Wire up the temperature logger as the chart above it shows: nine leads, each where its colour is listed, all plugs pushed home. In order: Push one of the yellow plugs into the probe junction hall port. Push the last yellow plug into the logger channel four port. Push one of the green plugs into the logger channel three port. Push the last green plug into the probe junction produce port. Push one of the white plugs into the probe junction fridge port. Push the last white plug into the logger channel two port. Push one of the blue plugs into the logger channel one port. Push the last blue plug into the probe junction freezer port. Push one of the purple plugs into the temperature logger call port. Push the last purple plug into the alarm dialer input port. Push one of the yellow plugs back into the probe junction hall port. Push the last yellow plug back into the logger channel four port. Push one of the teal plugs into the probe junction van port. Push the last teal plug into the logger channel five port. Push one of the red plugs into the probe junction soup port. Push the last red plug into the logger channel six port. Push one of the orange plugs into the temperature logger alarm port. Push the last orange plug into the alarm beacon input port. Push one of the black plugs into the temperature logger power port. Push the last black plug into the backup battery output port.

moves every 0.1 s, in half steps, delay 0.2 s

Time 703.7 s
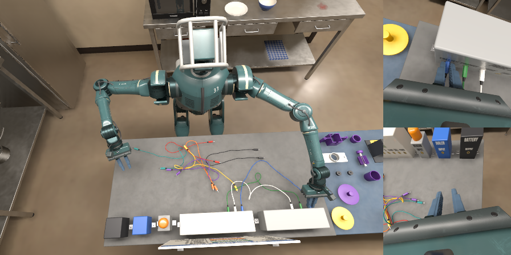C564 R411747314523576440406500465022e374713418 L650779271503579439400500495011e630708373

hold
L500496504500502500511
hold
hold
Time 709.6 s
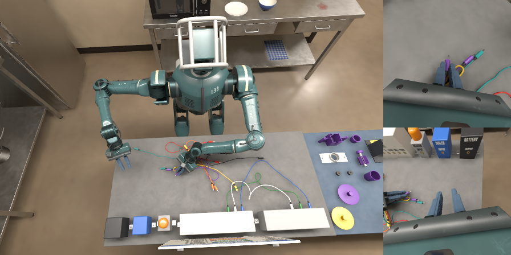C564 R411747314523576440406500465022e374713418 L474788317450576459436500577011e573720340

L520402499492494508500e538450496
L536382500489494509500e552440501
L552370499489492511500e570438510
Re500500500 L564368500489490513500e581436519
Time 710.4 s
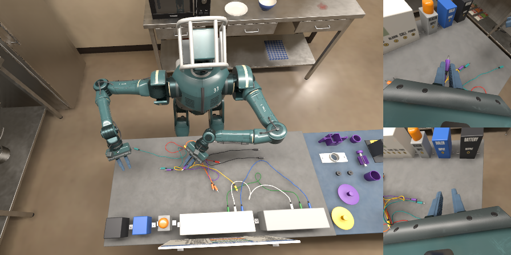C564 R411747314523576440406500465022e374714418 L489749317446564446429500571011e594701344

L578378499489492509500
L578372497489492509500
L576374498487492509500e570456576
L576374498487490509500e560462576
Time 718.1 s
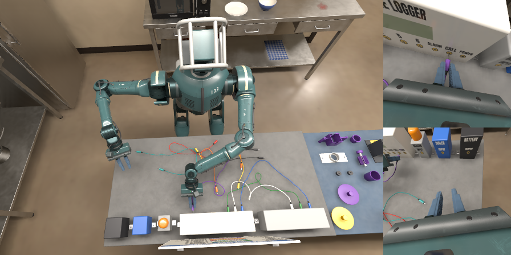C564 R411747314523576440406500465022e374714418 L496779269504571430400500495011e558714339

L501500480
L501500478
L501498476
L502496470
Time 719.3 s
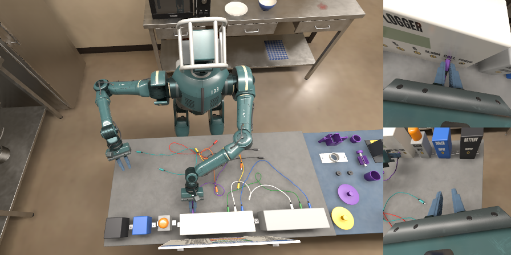C564 R411747314523576440406500465022e374714418 L497778265503571430400500495011e557715339

L500502498498500500507
hold
L500500500
hold
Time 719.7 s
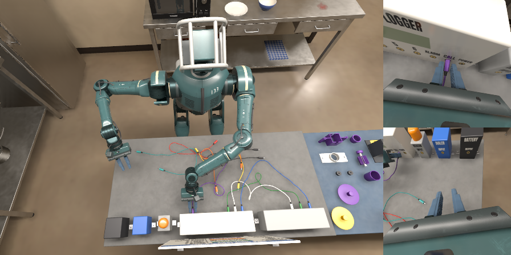C564 R411747314523576440406500465022e374714418 L497779265503571429400500495018e557715339

hold
L500500500502500500500
L500500498506500500500
L500502496508500500500
L500504496510500501500
L498504496512500501500
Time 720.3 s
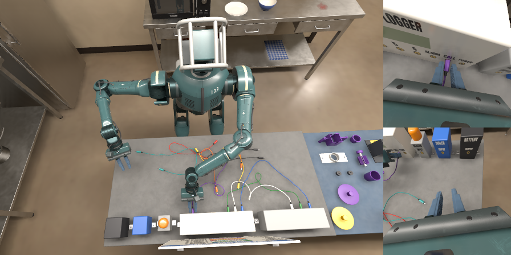C564 R411747314523576440406500465022e374714418 L497779265503572431400500495018e556715339

hold
hold
hold
L502500500500500500482
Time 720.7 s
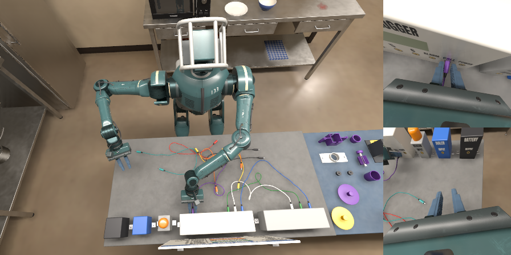C564 R411747314523576440406500465022e374714418 L496779264503577436400500495018e555715340

hold
hold
hold
hold
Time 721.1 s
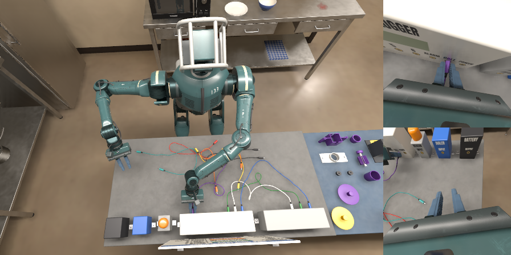C564 R411747314523576440406500465022e374714418 L497779264503577436400500495011e555715340

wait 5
L501498490
L501496480502500500500
L501496478
hold
L501500488
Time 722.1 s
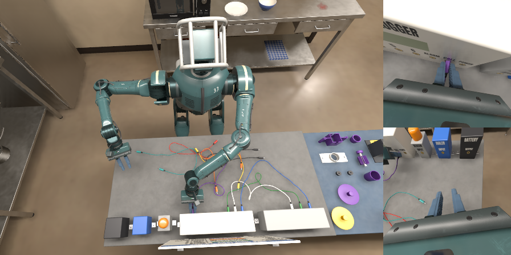C564 R412746314523576439406500465022e374714418 L497779264504579438400500494011e554715340

L500502496e508492500
L500502498
hold
hold
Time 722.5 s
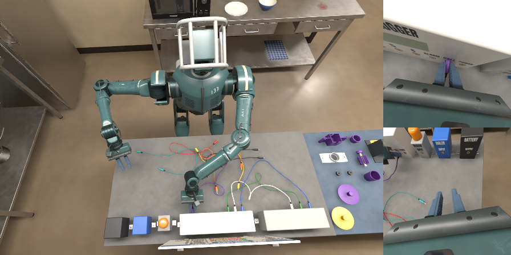C564 R411747314523576440406500465022e374714418 L497779264503578437400500495011e554715340

hold
L500500506
L499500514500500500500
L497500526
L496500538
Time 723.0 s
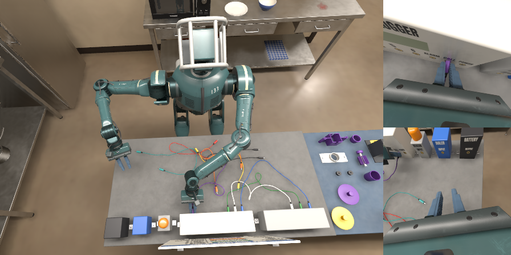C564 R411747314523576440406500465022e374713418 L497779264503577436400500495011e555714340

L498498536
L501500522
L501502512
hold
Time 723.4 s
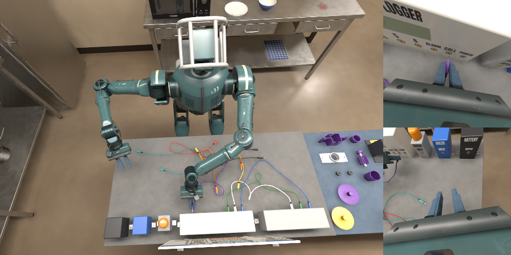C564 R411747314523576440406500465022e374713418 L496779270503577437400500495011e558713339

hold
hold
L501500490
L501502482
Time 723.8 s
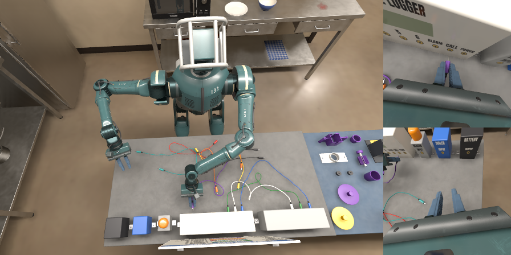C564 R411747314523576440406500465022e374713418 L496779272503577437400500495011e558713339

L501502480
L499500484
L501500486
L501500486
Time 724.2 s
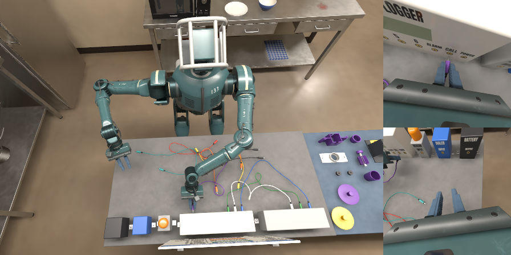C564 R411747314523576440406500465022e374713418 L497779268503577437400500495011e556714339

L501500482
L501502478
L501500476
L502496472
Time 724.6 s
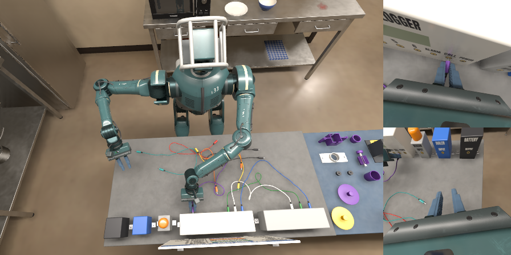C564 R411747314523576440406500465022e374713418 L497779266504578437400500494011e555714340

L502496472
hold
L501500490
L500502498
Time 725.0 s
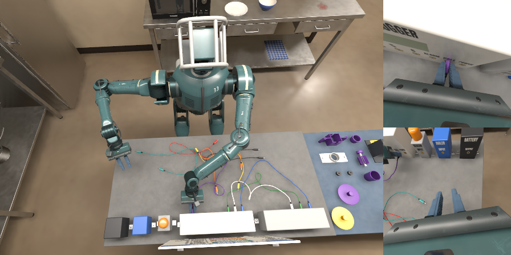C564 R412746314523576439406500465022e374713418 L497779264504579439400501494011e553715340

L500502500
hold
hold
L500502498500500500511
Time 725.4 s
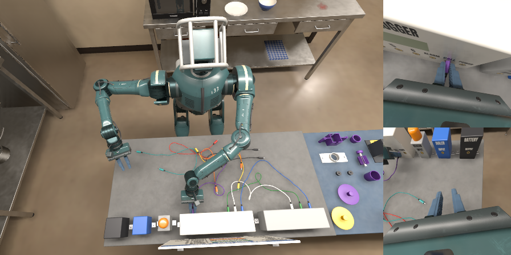C564 R411747314523576440406500465022e374713418 L497779264503578437400500495011e554715340

hold
hold
hold
R504500500500498500500 L502496504
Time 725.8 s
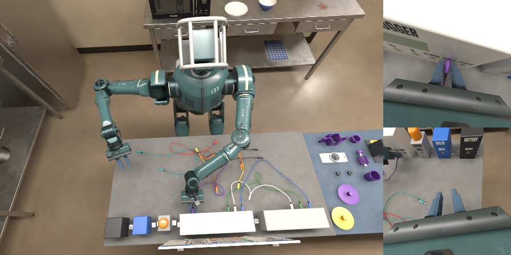C564 R411747314523576440406500465022e374713418 L497780264503578437400500495022e554715340

R518502503500486500500 L509480517500502500500
R540508508500472500500 L522460531500504500500
R575514516500458500500 L549448547500506500500
R607518522500452500500 L577446557500506500500
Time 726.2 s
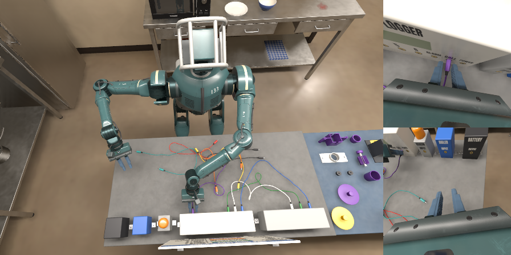C564 R415747315529576442410500456022e374713417 L499775267502577437400500496022e560711339

R623520523500450500500 L597454562500506500500e627448513
R625520523500452500500 L605462560500508500500e625456523
R623522525500454498500 L609468558500508500500e626464537
R625520525500454498500 L611470557500506500500e619472547
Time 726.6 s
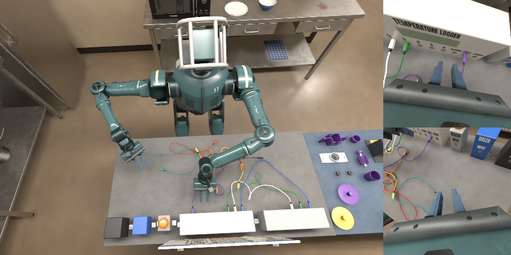C564 R439752319546577455431499427022e373707407 L517766280499577436400500501022e585701341

R623522525500456500500 L611476556500506498500e617476559
R625520525500456500500 L613476555500506498500e614478571
R625522525500456498500 L615480555500508500500e609482584
R625522525500456498500 L613480553500508500500
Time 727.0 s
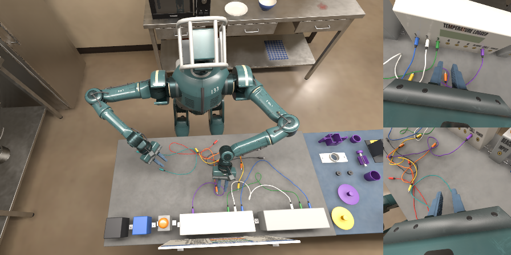C564 R466756325558577473458500409022e377699386 L540760291496577436400500506022e610696353

R625522525500456500500 L615480553500506500500
R625522523500456500500 L615482553500506500500
R625522523500456500500 L615482553500508500500
R625522523500456498500 L615482551500508498500e564514640
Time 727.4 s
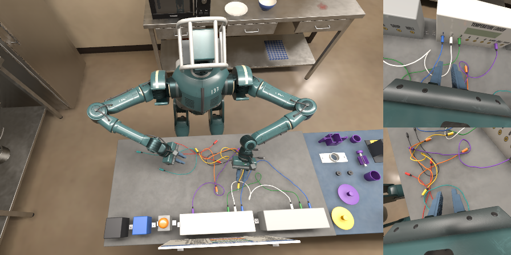C564 R492761330564577493489500401022e391695361 L564756303493577436401500511022e631696376

R625522523498456498500 L615482551500506498500e548522641
R625522521498456498500 L613482551500506500500
R625522521500456500500 L615482551500508500500
R623524523500456500500 L613484549498508500500
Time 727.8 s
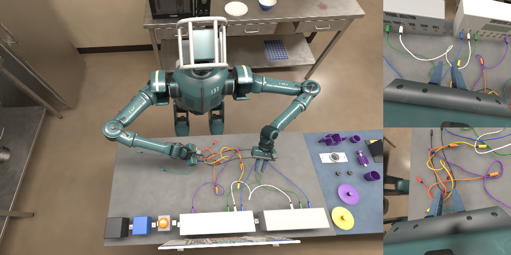C564 R518766335563576514522500402022e414700341 L588752314489577437401500516022e642701406

R623524523498456500500 L604484546498506498500e492544610
R621524525498456500500 L590486539500506498500e489538586
R611524522500458498500 L567490528500506498500
R599524522500462498500 L547494519500504498500
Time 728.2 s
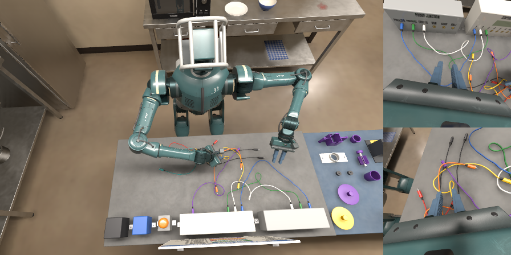C564 R544771341554577534552500415022e442710332 L610749323486576437402500521022e641710429

R573524516500468500500 L523498509
R549518513498476500500 L508498504500502500500
R524512505498488500500
R508504502500496500500
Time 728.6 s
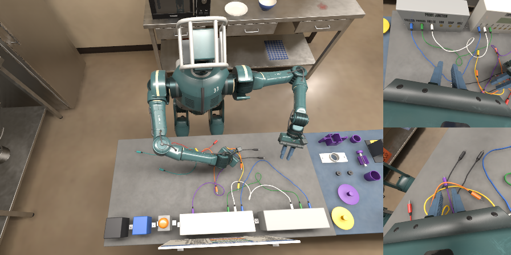C564 R560776345545576546571500430022e463718334 L616748326485577437403500524022e640711434

hold
hold
R489476489498500500500
R481458481496500502500
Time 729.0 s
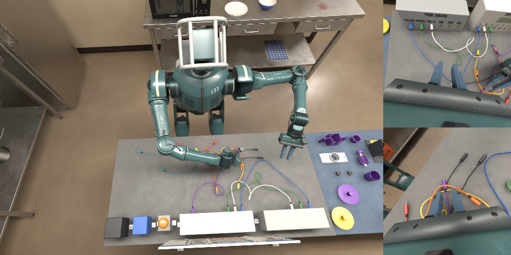C564 R561776345544576547573500431022e465719334 L616748326484577438403500524022e640711434

R483472489487500509500
R494504508483500515500
R505526518485500513500e526474501
R511534519492500508500
